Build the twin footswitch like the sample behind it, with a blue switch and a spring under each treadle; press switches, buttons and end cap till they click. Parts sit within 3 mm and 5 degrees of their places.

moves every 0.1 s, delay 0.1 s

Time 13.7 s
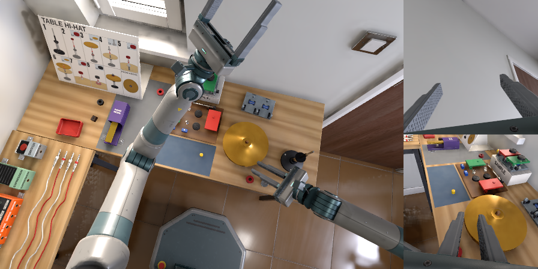C575 R557726280439560551564500577026e664660197 L533589347548422539552489415111e453699280

L546557528483495488500
L544560528482493490500
L541563527481491493500
L538566526480489495500
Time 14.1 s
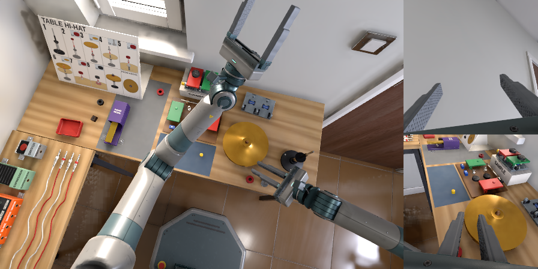C575 R558726280439560551564500577026e664660197 L547605356535424554553468421111e469704274

L535570524479487498500
L531573523478485500500e558507460
L526575521478485504500e543504469
L521575520477486507500e526501482
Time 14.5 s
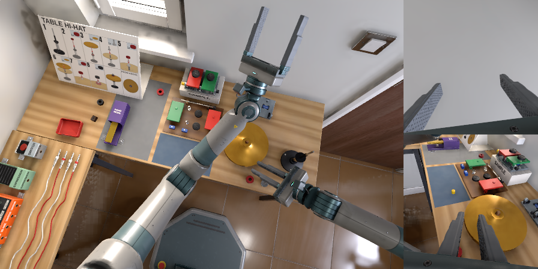C575 R557726280439560551564500577026e664660197 L559626364525436573560451437111e488708261

L517576518477489511500e510500493
L515575516477491513500e499498502
L513575514477493515500e494499505
L513576511477495517500e498500502
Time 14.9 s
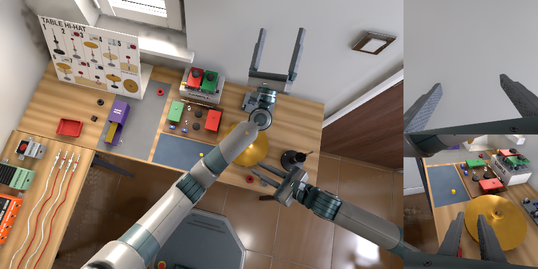C575 R557726280439560551564500577026e664660197 L566649370519457588572445458111e494709257

L513576507478497518500
L513575504478499518500
L513574500479501519500
L512574497479502519500
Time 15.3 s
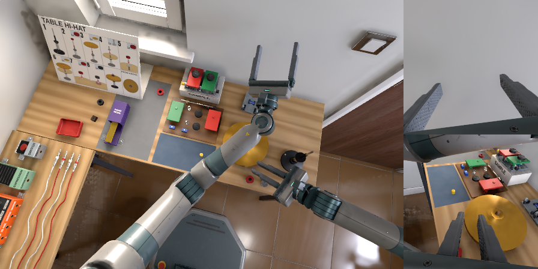C575 R557726280439560551564500577026e664660197 L570673373520482596583451474111e493709256

L511574494480504520500
L511573491480505520500
L509573488481507520500
L508572485481508520500
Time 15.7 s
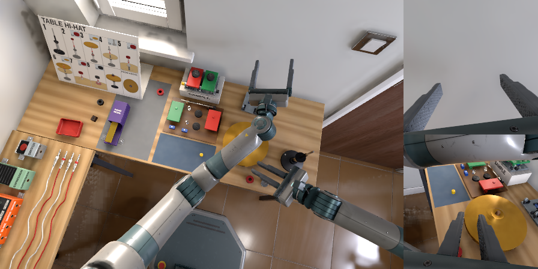C575 R557726280439560551564500577026e664660197 L574696372524507597591465480111e493711254

L506572482481509520500
L505571479481509520500
L503570477482509519500
L501569475482510519500
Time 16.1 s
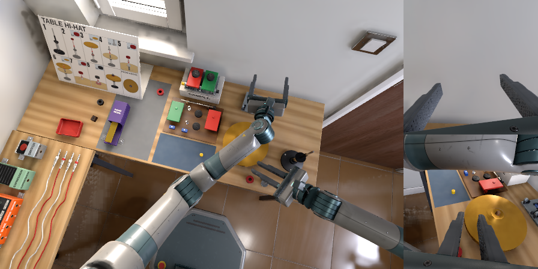C575 R557726280439560551564500577026e664660197 L577718367527530591596481478111e491712255

L499566476484510517500
L497560477485510515500e496501501
L496550480489508512500
L497539484492506508500
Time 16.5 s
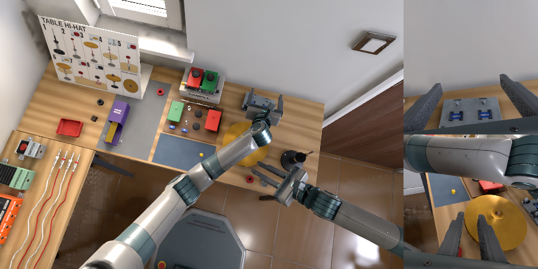C575 R557726280439560551564500577026e664660197 L577736361528548583596494471111e489712255

L497524489495503505500
L498513494
hold
hold
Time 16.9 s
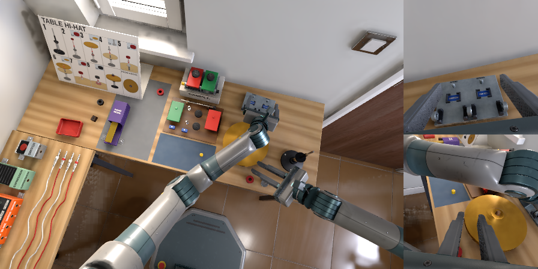C575 R557726280439560551564500577026e664660197 L576749356528558576594500466111e488713255

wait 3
L498498499
R498499500 L498497499
hold
hold
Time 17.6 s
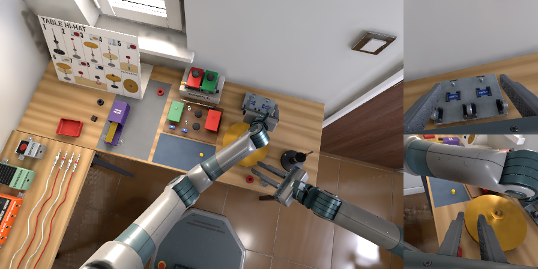C575 R557726280439560551564500577026e664660197 L576749356528559576594500466111e488713255

hold
L498500500
L498502501
L497505502
L497508502
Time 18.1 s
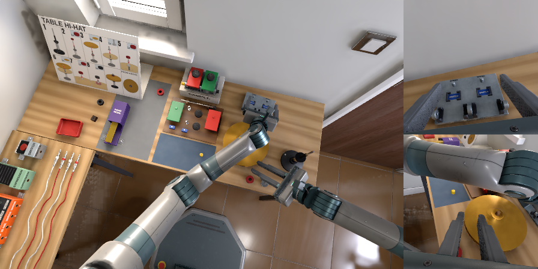C575 R557726280439560551564500577026e664660198 L576750356528559576594500466111e488713255

L497511502
L498512502
L498511501
L499508501
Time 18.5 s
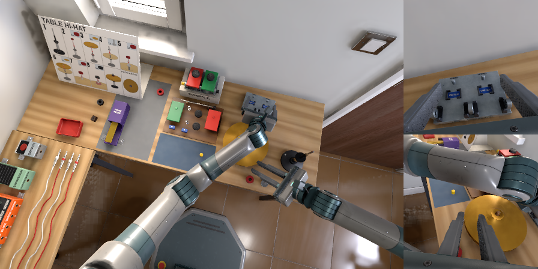C575 R557726280439560551564500577026e664660198 L575753357528559576594500466111e488713255

L499505500
hold
L499501499
hold
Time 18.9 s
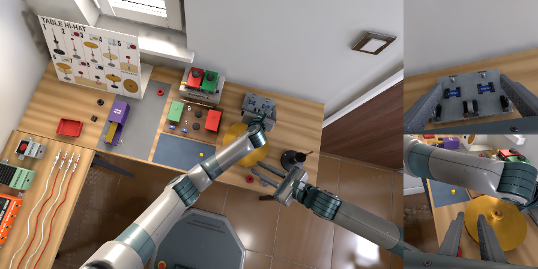C575 R557726280439560551564500577026e664660198 L575755358528559576594500466111e488713255

hold
hold
hold
L499490499
L498482500
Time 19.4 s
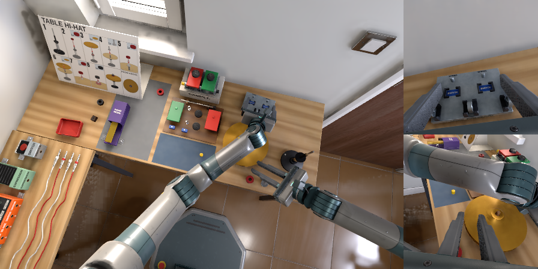C575 R557726280439560551564500577026e664660198 L576755358528559576594500466111e488713255

L497477503
L496478507
L496489507
L497500504
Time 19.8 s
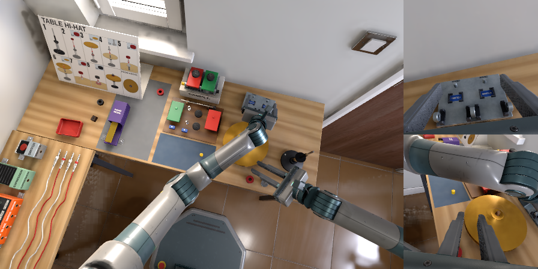C575 R557726280439560551564500577026e664660198 L575750359528559576594500466111e488712256

L498505501
hold
hold
hold
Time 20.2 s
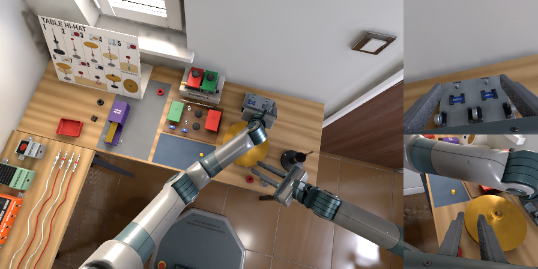C575 R557726280439560551564500577026e664660198 L575751360528559576594500466111e488712257

hold
L499504499
L499508499
L499513499
L499514499
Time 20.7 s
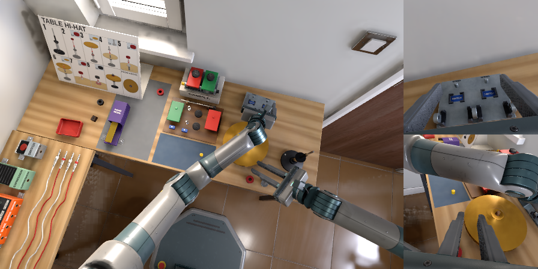C575 R557726280439560551564500577026e664660198 L575752360528559576594500466111e488712257

L499513499
L498510499500499500500
L499506499
hold
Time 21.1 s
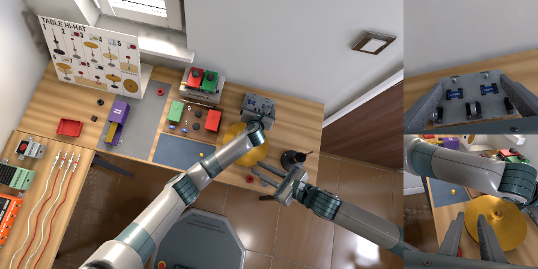C575 R557726280439560551564500577026e664660198 L575757359528559576594500466111e488712256

L499501499
hold
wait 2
L499499500500500500460
L499499500500500500460
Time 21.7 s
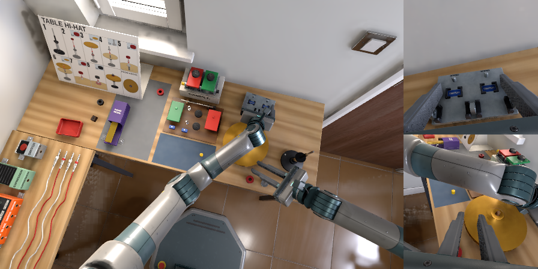C575 R557726280439560551564500577026e664660198 L575757359527559576594500466111e489712256

L499499500500500500460
L499498500500500500490
L499492499500500500490
L499480500500500500490
L495465497e495501501
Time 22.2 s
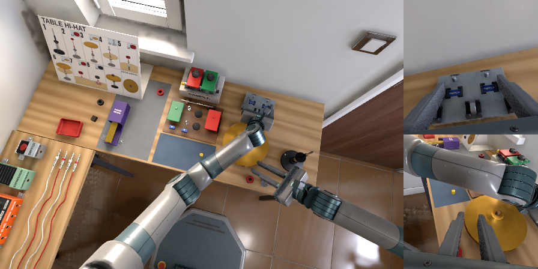C575 R557726280439560551564500577026e664660198 L575758359527559576594500466101e489712256

L488449493501500499500e487506500
L473446483e475514494
R498499498 L457453474501499499500
L445463467
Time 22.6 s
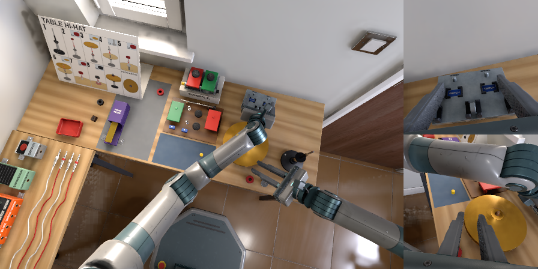C575 R557726280439560551564501577026e664660198 L572746358527559576594500467101e485714256

L436475463501498500500
L433482461
L432487459501498500500e445527471
L431490459501498500500e445525468
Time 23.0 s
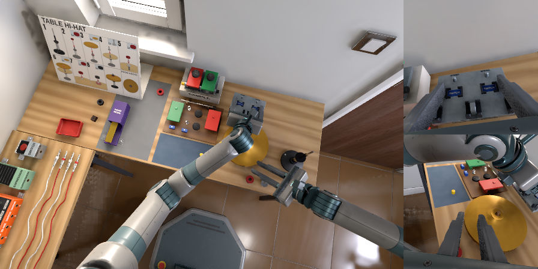C575 R557726280439560551564500577026e664660198 L555737348526559576595500468101e470722250

L431493458501497500500
L430495459
L430498459501497500500
L430500459e439512463
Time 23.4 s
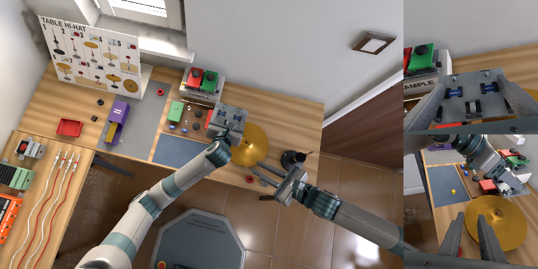C575 R557726280439560551564501577026e664660198 L534735336524559577595500470101e453729241

L430503459500497500500e439508460
L430505459e438505457
L431507459500497500500
L431510459
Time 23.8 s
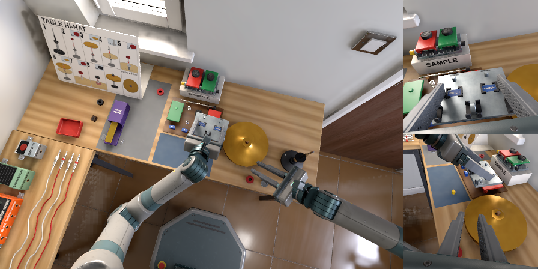C575 R557726280439560551564500577026e664660198 L513736324523559577596500472101e434732229

L432513459501498500500
L434518461501498500500
L439525463e438483446
L451532470
